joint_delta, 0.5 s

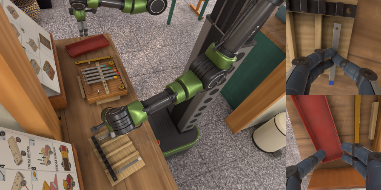R joints 7 10 90 -40 -94 -103, 527 -344 147, -1 0 -100, -1 100 0, 28, tips 0 -23 145, 12 22 147, -12 22 147. L joints 8 10 71 41 -81 87, 530 212 32, 0 -1 -100, 21 -98 1, 0, tips 0 7 145, 12 -6 147, -12 -6 147. Torso joints 814. Base. Camera 618 556 808, -30 -51 -81, -92 36 12

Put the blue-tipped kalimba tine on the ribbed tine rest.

R500500500500500500501t500500500i500500500m500501500 L500504481499513490500t500491496i500506498m500508497 B500500500
